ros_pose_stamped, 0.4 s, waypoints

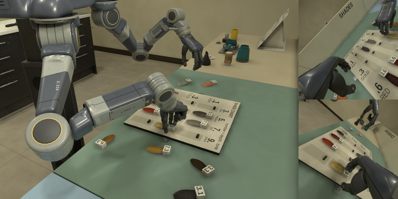R 404 -140 44, 0 2 -100, 35 94 2, 39, tips 15 20 125, 24 73 126, 7 74 126, -10 40 66, -22 39 59. L 471 200 153, 1 0 -100, -78 63 0, 46, tips 15 -16 124, 24 -77 125, 6 -77 126, -10 -41 66, -22 -39 59. Base. Camera 445 -825 524, -14 87 -48, 99 16 -2
right_pose: {position: {x: 0.4041, y: -0.1398, z: 0.0436}, orientation: {x: -0.176, y: -0.984, z: -0.010, w: 0.001}}
right_gripper: {position: 0.0386}
right_thumb: {thumb_x: 0.0151, thumb_y: 0.0199, thumb_z: 0.1247}
right_index: {index_x: 0.0239, index_y: 0.0730, index_z: 0.1262}
right_middle: {middle_x: 0.0067, middle_y: 0.0740, middle_z: 0.1256}
right_ring: {ring_x: -0.0098, ring_y: 0.0403, ring_z: 0.0661}
right_little: {little_x: -0.0216, little_y: 0.0392, little_z: 0.0593}
left_pose: {position: {x: 0.4715, y: 0.1999, z: 0.1531}, orientation: {x: -0.430, y: 0.903, z: 0.000, w: 0.003}}
left_gripper: {position: 0.0460}
left_thumb: {thumb_x: 0.0151, thumb_y: -0.0163, thumb_z: 0.1242}
left_index: {index_x: 0.0236, index_y: -0.0774, index_z: 0.1255}
left_middle: {middle_x: 0.0065, middle_y: -0.0772, middle_z: 0.1257}
left_ring: {ring_x: -0.0099, ring_y: -0.0405, ring_z: 0.0658}
left_little: {little_x: -0.0217, little_y: -0.0395, little_z: 0.0593}
base: {forward: 0.0000, left: 0.0000, turn_left: 0.000}

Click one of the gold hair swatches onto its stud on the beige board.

right_pose: {position: {x: 0.4043, y: -0.1427, z: 0.0463}, orientation: {x: -0.172, y: -0.985, z: -0.002, w: -0.001}}
right_gripper: {position: 0.0504}
right_thumb: {thumb_x: 0.0151, thumb_y: 0.0159, thumb_z: 0.1246}
right_index: {index_x: 0.0238, index_y: 0.0834, index_z: 0.1263}
right_middle: {middle_x: 0.0066, middle_y: 0.0825, middle_z: 0.1268}
right_ring: {ring_x: -0.0098, ring_y: 0.0404, ring_z: 0.0663}
right_little: {little_x: -0.0213, little_y: 0.0392, little_z: 0.0587}
left_pose: {position: {x: 0.4714, y: 0.2003, z: 0.1535}, orientation: {x: -0.430, y: 0.903, z: 0.000, w: 0.003}}
left_thumb: {thumb_x: 0.0152, thumb_y: -0.0163, thumb_z: 0.1242}
left_index: {index_x: 0.0233, index_y: -0.0778, index_z: 0.1251}
left_middle: {middle_x: 0.0066, middle_y: -0.0779, middle_z: 0.1257}
left_little: {little_x: -0.0207, little_y: -0.0396, little_z: 0.0589}
